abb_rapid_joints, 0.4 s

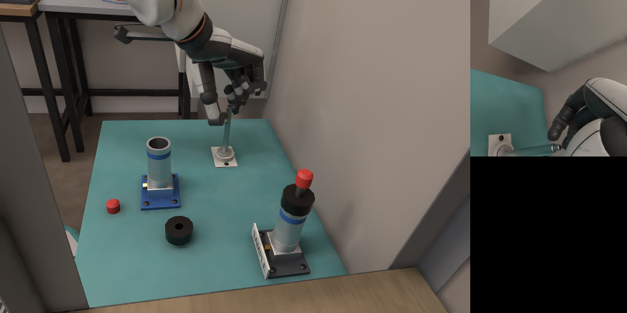R joints 9 14 95 26 54 -113, 708 -3 102, 31 -17 -94, 50 87 1, 12, tips 24 43 155, 25 90 156, 9 62 105, -14 57 93, -31 55 84. Torso joints 385. Camera 663 -579 450, 8 79 -61, 99 -2 11
MoveAbsJ [9.4,14.0,94.8,26.4,54.0,-113.0], vmax, fine, tool0;
g_MoveTo 11.8;
Set_thumb [24.2,42.9,154.6];
Set_index [24.6,90.3,156.4];
Set_middle [8.9,61.9,105.4];
Set_ring [-14.4,57.0,93.5];
Set_little [-30.6,55.3,84.5];
Set_torso [385.2];

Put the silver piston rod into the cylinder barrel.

MoveAbsJ [9.3,14.0,94.8,26.5,53.9,-113.1], vmax, fine, tool0;
g_MoveTo 4.4;
Set_thumb [24.2,47.9,154.7];
Set_index [25.6,85.0,156.5];
Set_middle [8.8,62.0,106.0];
Set_ring [-14.5,57.2,93.5];
Set_little [-30.3,55.3,84.4];
